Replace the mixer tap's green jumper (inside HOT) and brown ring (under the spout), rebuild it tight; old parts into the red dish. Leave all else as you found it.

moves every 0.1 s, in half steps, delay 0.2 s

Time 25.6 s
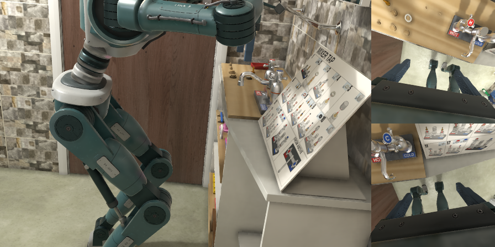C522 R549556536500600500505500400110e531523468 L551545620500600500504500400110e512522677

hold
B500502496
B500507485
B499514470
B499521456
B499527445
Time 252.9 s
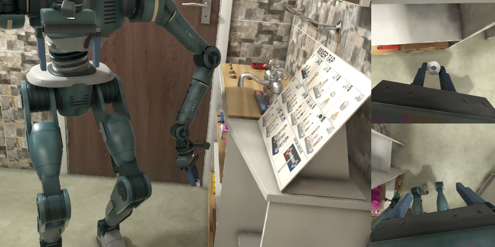C522 R438556473500600500413500451110e369523458 L523689577532594487460501408031e530572614

L478410461504538507500e538440502
L476410463505538506500e534440500
L478410461504536505500e527444504
L476410463504536505500e524446506
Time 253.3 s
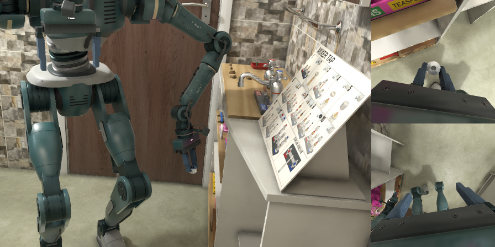C522 R438556473500600500413500451110e369523458 L519672570524595482439500421031e537562616

L478410461505538506500
L479410463507538505500
L481410461505536503500
L482410463505536503500
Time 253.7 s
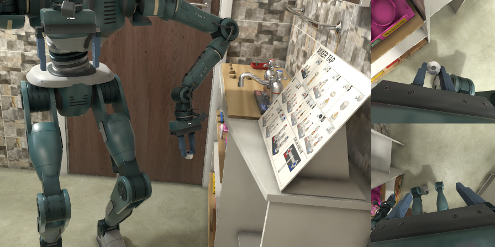C522 R438556473500600500413500451110e369523458 L514652562515597480420500440031e542551617

L485410463505536503500
L486410462507538502500
L488410461507538502500
L491410461507538502500
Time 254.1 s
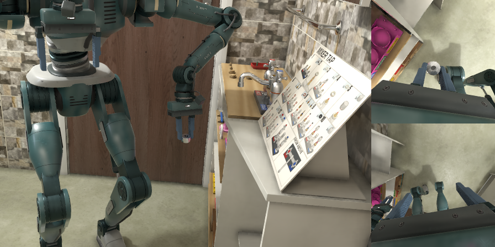C522 R438556473500600500413500451110e369523458 L510633555507598481407500464031e544542618

L493410461507536502500
L498410460508536501500
L499410459508538501500
L505410459508538501500e513484463
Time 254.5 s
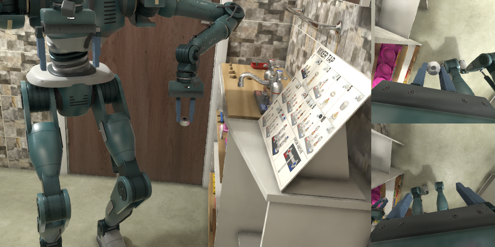C522 R438556473500600500413500451110e369523458 L508613546502599485400500491031e545537617

L513412460507536499500
L519414460507536499500
L526416460507536499500
L535418460506536498500
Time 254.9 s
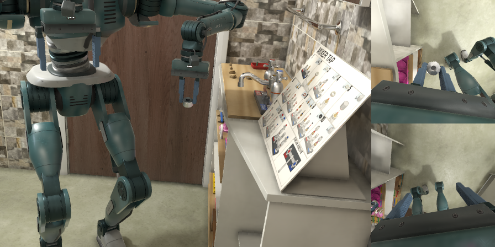C522 R438556473500600500413500451110e369523458 L510594538499600491402500519031e548534609

L545422460506536498500
L553428463507536496500
L552442469507536496500
L545458475506536495500
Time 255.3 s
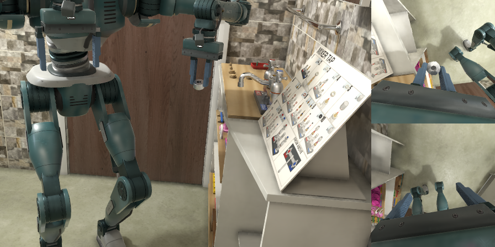C522 R438556473500600500413500451110e369523458 L518576529498600496411500545031e550531601

L530476485502526496500
L512490495502512499500
L503498500
hold
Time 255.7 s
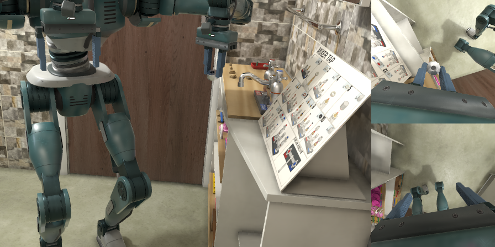C522 R438556473500600500413500451110e369523458 L526569525500600500423500563031e550529595

hold
B501502505
B502507515
B503513528
B505519541
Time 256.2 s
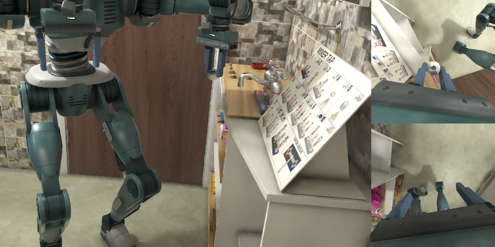C522 R439556473500600500413500450110e369523458 L527568525500600501422500563031e550529595

B506523552
B507528562
B507531570
B508533575
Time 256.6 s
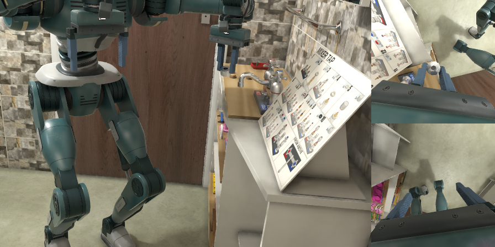C522 R457556478500600500419500441110e390523455 L539568540500600501416500554031e554529612

B508534577
B508534575
B508533573
B507531569
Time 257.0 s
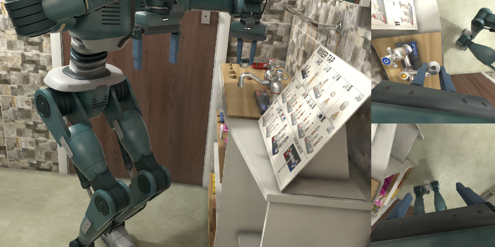C522 R491556494500600500434500425110e430523457 L557569572500600500406500534031e557529646

B506527560
B505522550
B505517539
B504511527
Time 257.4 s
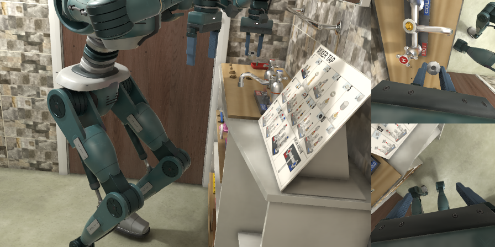C522 R519556515500600500451500413110e467523467 L568569605500600500401500515031e552529677

B502505513
hold
hold
hold
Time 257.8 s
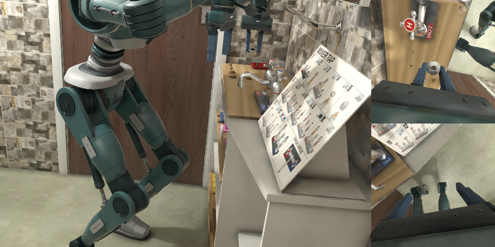C522 R529556526500600500458500409110e482523473 L570569620500600500400500506031e548529690

hold
hold
L499510511512512498500
L500522521521524498500
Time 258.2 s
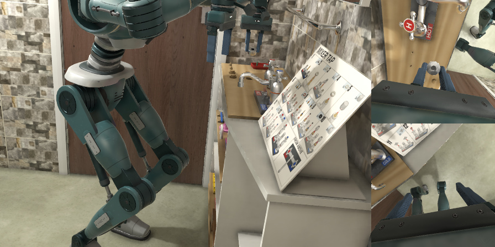C522 R529556525500600500458500409110e481523472 L570569619500600500400500506031e548529689

L499528524526528496500
L499526524527528495500
L501526523528528492500
L504526523526528491500e506490495
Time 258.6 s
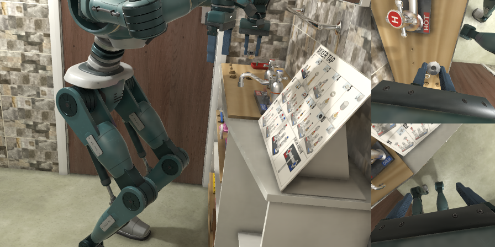C522 R529556525500600500458500409110e481523472 L570573623503599515403500522031e550530688

L504526523523528491500e505482493
L502524521525528489500e506484495
L502524521524528488500e505494490
L504524520524528488500
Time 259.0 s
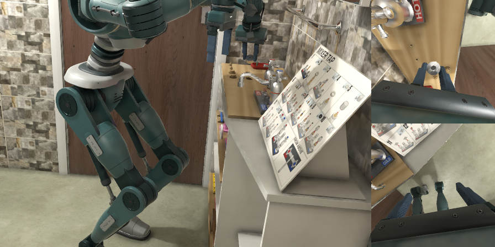C522 R529556525500600500458500409110e481523472 L571579628515594532409500542031e551529686

L504524520522528486500
L504526517521530485500
L506526516520528483500
L504526515521528482500
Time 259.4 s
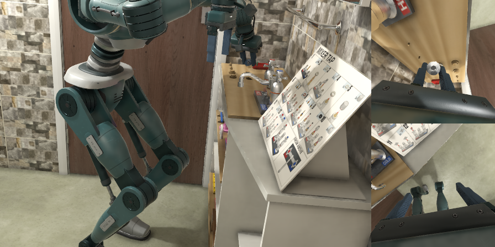C522 R529556525500600500458500409110e481523473 L572584633532585542420500560031e552529685

L504524515519528482500
L504524515517528480500
L506524513516528479500
L505526509516528479500
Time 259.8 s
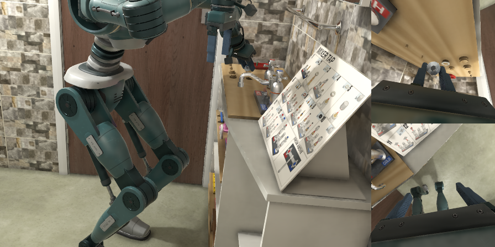C522 R529556525500600500458500409110e481524473 L573590636552573544435500576031e552532684

L506526508515528477500
L505524506515528477500
L504524505512530477500
L504526502509528477500
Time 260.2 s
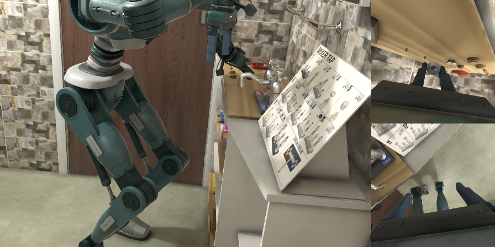C522 R529556525500600500458500409110e481524473 L574595638572558539452500588031e551536685

L504528502509524479500e490526506
L504526499506518485500e487530506
L502516499504510492500e491520505
hold
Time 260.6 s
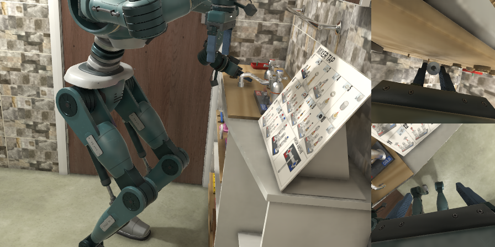C522 R529556525500600500458500409110e481523472 L575601638586543528470499595031e549540685

hold
hold
L501502502
L501504502
L500508500
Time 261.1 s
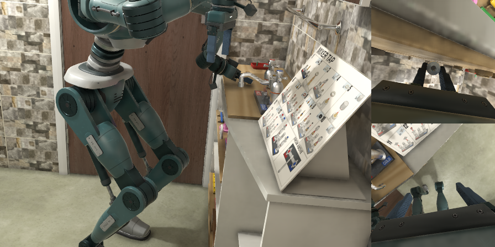C522 R529556525500600500458500409110e481523472 L575603638588541525472500596031e548543686

L500510500
L500500500
hold
hold
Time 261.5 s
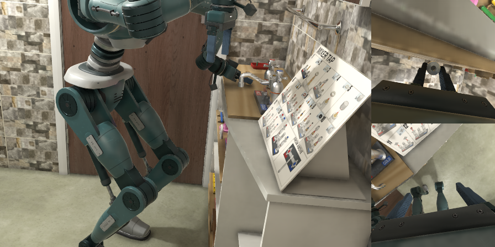C522 R529556525500600500458500409110e481523472 L575603638588539526472500596031e549543686

hold
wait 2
L500500500500500500515
hold
hold
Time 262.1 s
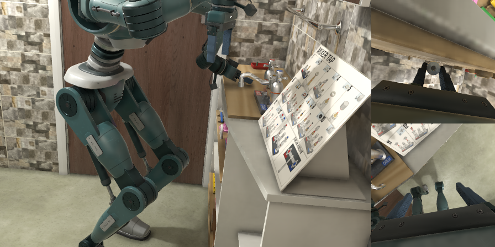C522 R529556525500600500458500409110e481523472 L575603638588541525472500596033e548543686

hold
hold
hold
hold
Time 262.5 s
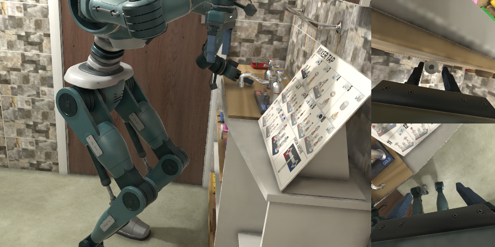C522 R529556525500600500458500409110e481523473 L575603638588541525472500596046e548543686

hold
hold
L502498499496500514506
L502496499490500529500
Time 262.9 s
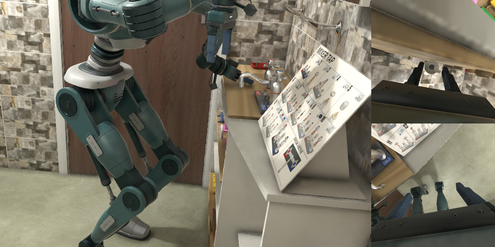C522 R529556525500600500458500409110e481523472 L575603638588541525472500596046e548543686

L502494499488500536500
L503496497488500536500
L504498499488500536500
L503500500490500535500
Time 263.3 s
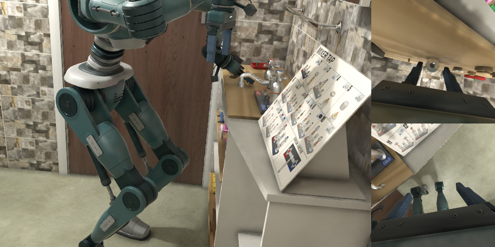C522 R529556525500600500458500409110e481523472 L575602638577559523472500596052e545538692

L502500499490500535500
L503500497488500536500
L503500497488500536500
L502500499490500535500
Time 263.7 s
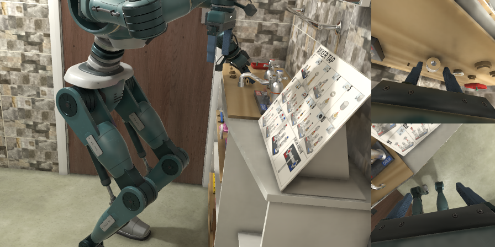C522 R529556525500600500458500409110e481523472 L576602638559579517472499596052e541532698

L500502500490500535500
L500502500488500536500
L500502500488500536500
L497502500488500536500
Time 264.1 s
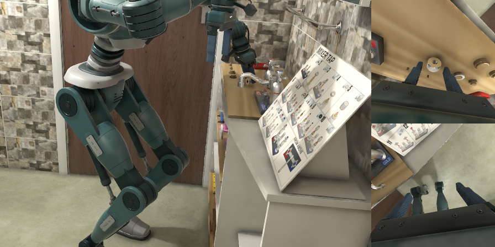C522 R529556525500600500458500409110e481523472 L576602637536592511472499596052e538529701

L497502500490500535500
L499502498490500535500
L499502498490500535500
L497502500488500536500
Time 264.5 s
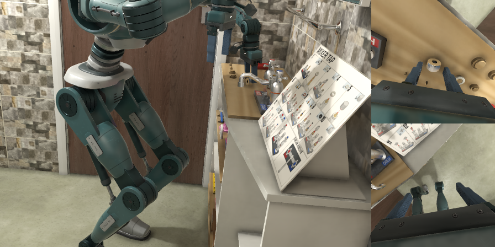C522 R529556525500600500458500409110e481523472 L576602637511599503473500596052e538528701

L497504500488500536500
L497506500490500535500
L497504500490500535500e523500478
L497504500490500535500
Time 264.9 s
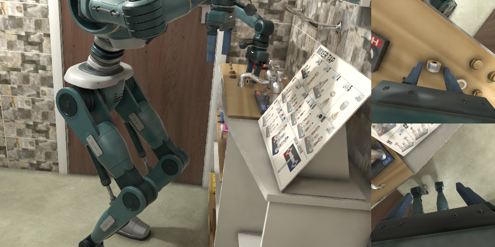C522 R529556525500600500458500409110e481523472 L576603637485599495473500596052e540528698

L500506500490500535500
L498508501492500533500
L500504500494500521500
hold
